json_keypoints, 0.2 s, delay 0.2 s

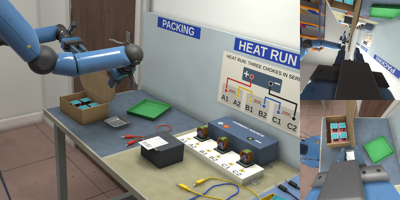R 609 -133 199, 2 71 -71, 97 16 20, 27. L 586 151 248, 15 -95 -27, 99 16 -1, 30. Base. Camera -52 -1445 719, 50 78 -37, 85 -52 5
{"right": {"points": [606.3, -217.5, 283.7, 586.3, -136.8, 194.0, 632.1, -129.0, 203.3]}, "left": {"points": [567.3, 265.1, 280.4, 610.5, 155.2, 247.5, 561.0, 147.0, 248.2]}, "base": [0.0, 0.0, 0.000]}

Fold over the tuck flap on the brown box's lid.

{"right": {"points": [606.2, -217.5, 283.8, 586.1, -136.8, 194.1, 631.9, -129.0, 203.4]}, "left": {"points": [567.4, 258.1, 281.3, 610.8, 148.4, 247.9, 561.3, 140.2, 248.2]}, "base": [-0.1, 0.2, 0.000]}
